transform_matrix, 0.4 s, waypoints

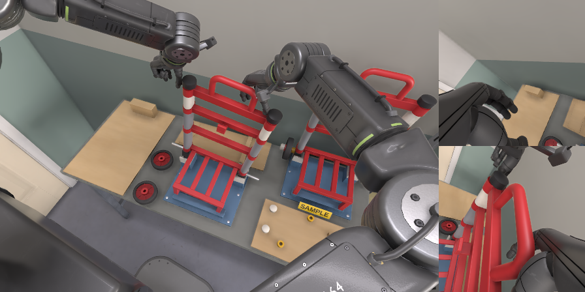R 583 -96 454, 0 -1 -100, 49 87 -1, 55, tips 5 0 103, 20 68 105, 5 68 105, -8 34 55, -18 32 51. L 557 133 453, 0 0 -100, -33 -94 0, 34, tips 13 -21 103, 20 -67 105, 5 -67 105, -8 -34 55, -18 -33 50. Base. Camera 162 -223 890, 50 27 -83, 47 -88 0
right matrix: -0.873 0.487 -0.004 0.583 0.487 0.873 -0.006 -0.096 0.000 -0.007 -1.000 0.454; gripper: 0.055; thumb: 0.005 0.000 0.103; index: 0.020 0.068 0.105; middle: 0.005 0.068 0.105; ring: -0.008 0.034 0.055; little: -0.018 0.032 0.051
left matrix: 0.943 -0.332 -0.003 0.557 -0.332 -0.943 -0.003 0.133 -0.002 0.004 -1.000 0.453; gripper: 0.034; thumb: 0.013 -0.021 0.103; index: 0.020 -0.067 0.105; middle: 0.005 -0.067 0.105; ring: -0.008 -0.034 0.055; little: -0.018 -0.033 0.050
base: 0.000 0.000 0.000

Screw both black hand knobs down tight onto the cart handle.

right matrix: -0.878 0.478 -0.002 0.581 0.478 0.878 0.003 -0.097 0.003 0.001 -1.000 0.454; gripper: 0.051; thumb: 0.017 0.006 0.103; little: -0.018 0.033 0.050
left matrix: 0.947 -0.321 -0.003 0.555 -0.321 -0.947 -0.001 0.133 -0.003 0.002 -1.000 0.454; gripper: 0.045; thumb: 0.012 -0.010 0.104; ring: -0.008 -0.033 0.055; little: -0.018 -0.033 0.049
base: 0.000 0.000 0.001
